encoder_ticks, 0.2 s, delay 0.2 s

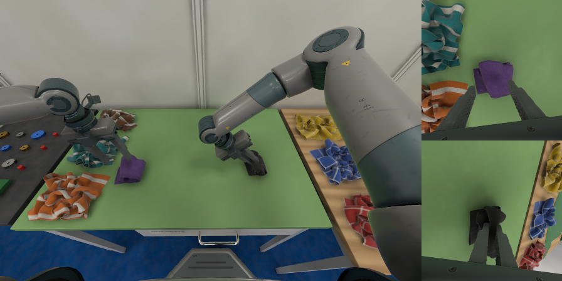R joints 102 7 -127 111 -87 96 -86, 497 -173 842, 5 -69 -72, 6 -72 69, 13. L joints 103 69 -106 128 93 -80 66, 464 343 905, 2 -8 -100, 14 -99 8, 70. Torso joints 648. Base. Head 0 48. Camera 134 2 1372, 67 0 -75, 0 -100 0
3210,2131,605,3308,1061,3145,1073,13,3224,2833,843,3501,3109,1138,2800,70,648,0,0,2048,2049,2594

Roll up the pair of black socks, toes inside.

3218,2210,586,3341,1024,3149,1051,6,3227,2834,845,3501,3112,1135,2799,70,646,0,0,2048,2049,2594
